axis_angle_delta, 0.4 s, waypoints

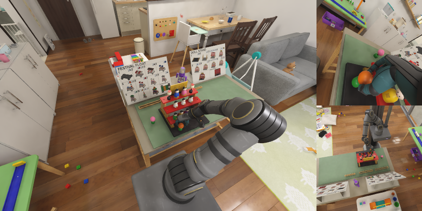R 323 -182 78, -1 -1 -100, 62 79 -1, 20, tips 13 17 105, 13 61 105, 5 38 54. Base. Camera 10 125 728, 60 -28 -74, -42 -91 0

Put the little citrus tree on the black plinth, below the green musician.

position: 0.0 0.0 -0.7; gripper: 0.5; thumb: 0.1 0.7 -0.2; index: 0.1 -0.7 -0.1; middle: 0.0 0.0 0.1
base: 0.0 0.0 0.0
